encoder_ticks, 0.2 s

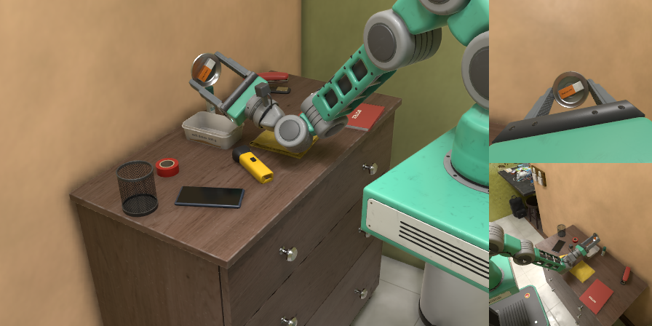R joints 11 48 78 20 -50 -69 -77, 753 -3 885, 94 10 34, -11 -84 54, 77. Torso joints 487. Camera -249 813 1396, 64 -58 -51, -69 -72 -4
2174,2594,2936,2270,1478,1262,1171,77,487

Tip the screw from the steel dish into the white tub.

2174,2594,2935,2270,1478,1262,1171,67,487
